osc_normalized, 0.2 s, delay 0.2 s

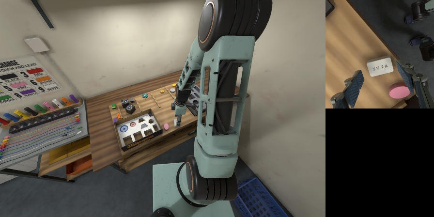R 409 -3 75, 1 0 -100, -100 5 -1, 72. Base. Camera -4 130 724, 62 -4 -78, -7 -100 0

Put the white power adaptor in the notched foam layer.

[0.004, 0.001, -0.057, 0.000, 0.000, 0.000, -0.05, 0.000, 0.000, 0.000]
